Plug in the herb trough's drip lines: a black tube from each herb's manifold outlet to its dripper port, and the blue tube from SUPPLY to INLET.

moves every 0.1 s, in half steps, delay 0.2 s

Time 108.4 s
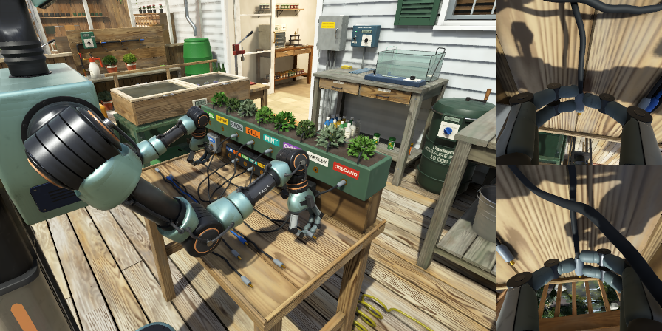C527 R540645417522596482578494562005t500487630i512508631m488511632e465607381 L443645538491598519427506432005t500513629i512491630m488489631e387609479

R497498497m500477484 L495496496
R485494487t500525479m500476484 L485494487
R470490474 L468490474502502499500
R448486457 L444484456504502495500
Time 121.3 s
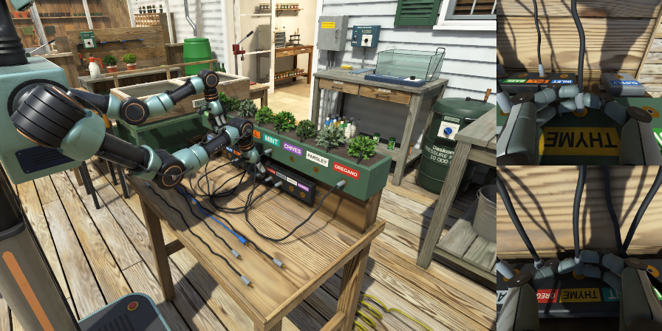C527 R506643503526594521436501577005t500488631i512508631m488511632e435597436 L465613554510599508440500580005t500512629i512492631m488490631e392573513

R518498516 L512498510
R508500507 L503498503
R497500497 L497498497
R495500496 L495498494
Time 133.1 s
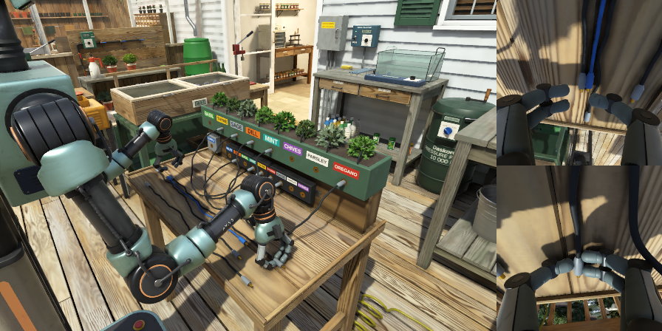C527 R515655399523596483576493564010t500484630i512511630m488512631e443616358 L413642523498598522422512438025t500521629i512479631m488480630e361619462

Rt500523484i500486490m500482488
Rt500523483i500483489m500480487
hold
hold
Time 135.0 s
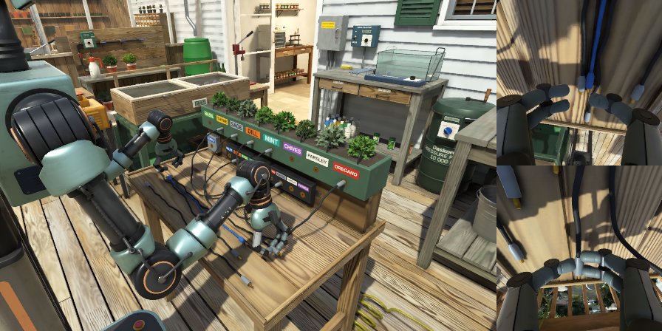C527 R513645400522596483576494564005t500487630i512509630m488511632e445615360 L413642523498598522422512438025t500521629i512479631m488480630e361619462

R505498491 L504498493497500497500
R513498483 L510498486494498492500
R521498471 L519498479491498487500
R527498466 L522498475489498486500
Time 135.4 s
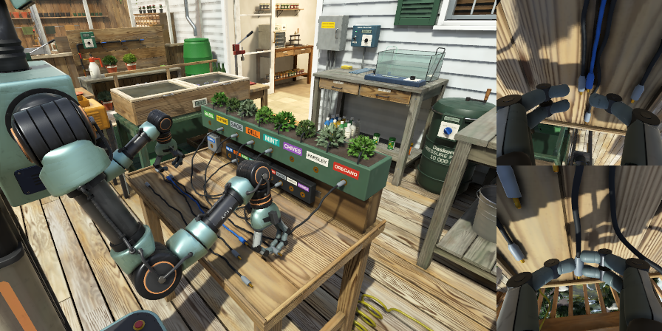C527 R513645399522596482577494564005t500487630i512509630m488510632e446615358 L414642522499598520422512438025t500521629i512479631m488480630e361619462

R522498467 L520498477489498486500
R518498476 L513498483491498489500
R508498488 L505500491
hold
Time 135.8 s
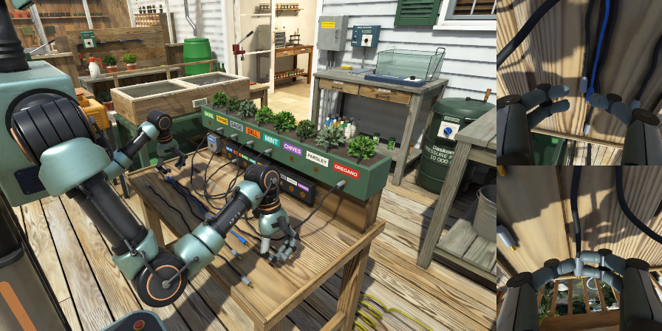C527 R519645393522596482577494564005t500487630i512509630m488510632e450611351 L419642517508599514425515436025t500521629i512479631m488480630e361619462

R498496499
hold
hold
hold
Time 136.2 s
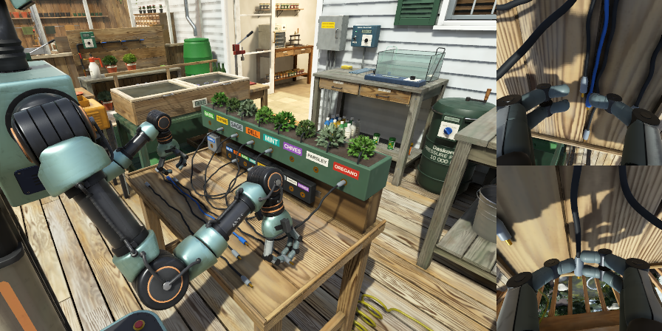C527 R520645392522596483577494564005t500487630i512509630m488510632e451611350 L419642516509599513425515436025t500521629i512479631m488480630e361619461

hold
L496498499
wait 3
L493486504505500497500
L487470509510500495500
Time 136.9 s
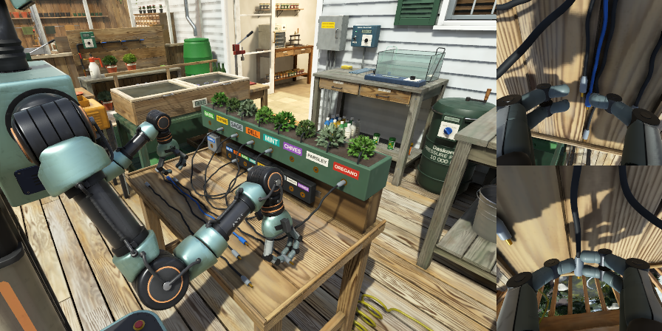C527 R520645392522596483577494564005t500487630i512509630m488510632e451611350 L419642516509599513425515436025t500521629i512479631m488480630e360619461

L474448517518500495500
L465436525525500495500
L468442524524500497500
L478460518517500499500
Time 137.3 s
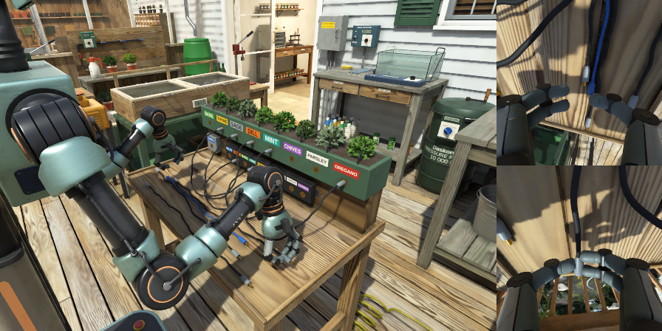C527 R520645392522596483577494564005t500487630i512509630m488510632e451611350 L416634519512597521425523438025t500521629i512479631m488480630e359619460

L488478511509500498500
L494492505
hold
hold
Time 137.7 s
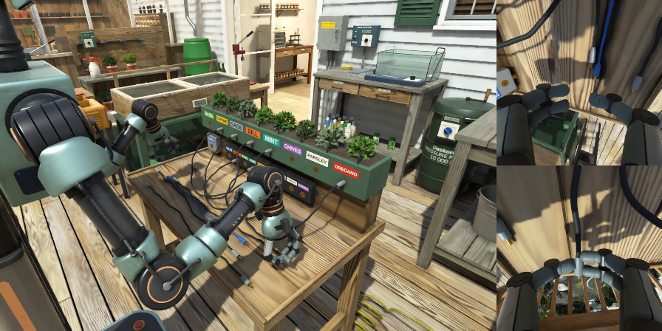C527 R520645392522596483577494564005t500487630i512509630m488510632e451611350 L412627523514594531426531440025t500521629i512479631m488480630e358619460

B500499500
B500491500
B500480500
B500473500
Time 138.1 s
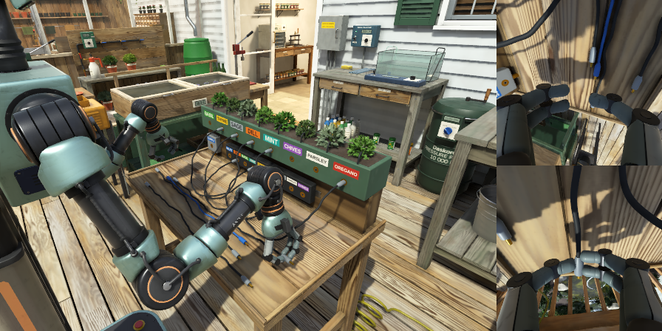C527 R520645392522596482577494564005t500487630i512509630m488510632e451611350 L412627522514594531426531440025t500521629i512479631m488480630e358619460

B500478500
hold
hold
hold
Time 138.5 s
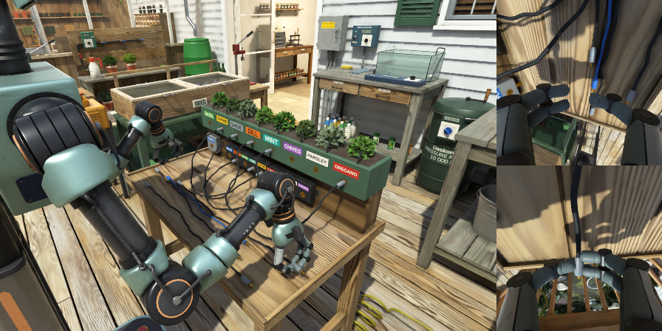C527 R527646384521596483577494564005t500487630i512509630m488510632e457611343 L419627514513594532426531441025t500521629i512479631m488480630e364619452

hold
hold
hold
hold
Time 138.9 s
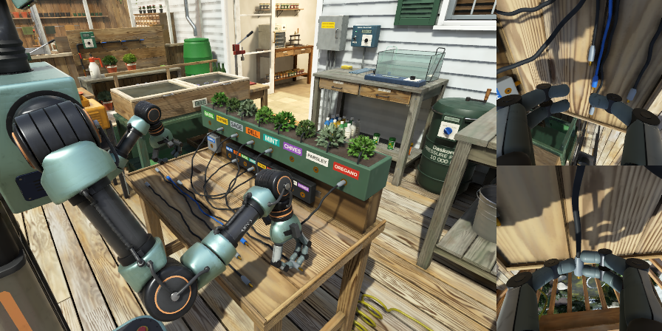C527 R525644386522596482577494564005t500487630i512509630m488510632e456611344 L417628516514594531426531440025t500521629i512479631m488480630e363619453

hold
hold
hold
hold
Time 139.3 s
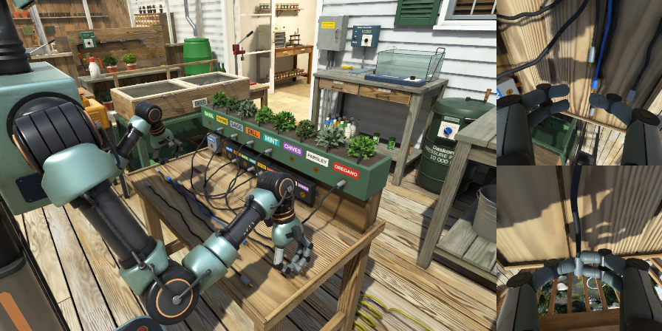C527 R525645385522596483577494564005t500487630i512509630m488510632e457611343 L418627516514594531426531440025t500521629i512479631m488480630e364619453

hold
L499512498497500503500
L501528498493498508500
L501550498489498516500
